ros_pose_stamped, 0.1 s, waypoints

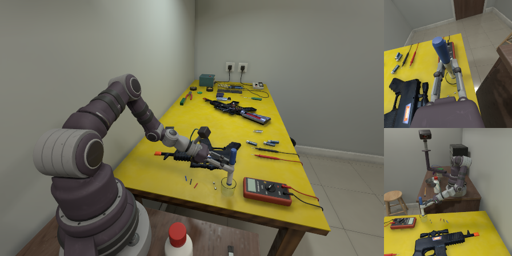R 338 12 878, 69 -58 -42, -64 -76 0, 16. Camera 47 -263 1231, 45 74 -50, 86 -52 0
pose: {position: {x: 0.3379, y: 0.0123, z: 0.8784}, orientation: {x: 0.792, y: -0.289, z: 0.505, w: 0.185}}
gripper: {position: 0.0156}

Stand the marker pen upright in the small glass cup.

pose: {position: {x: 0.3380, y: 0.0123, z: 0.8470}, orientation: {x: 0.794, y: -0.289, z: 0.503, w: 0.183}}
gripper: {position: 0.0004}
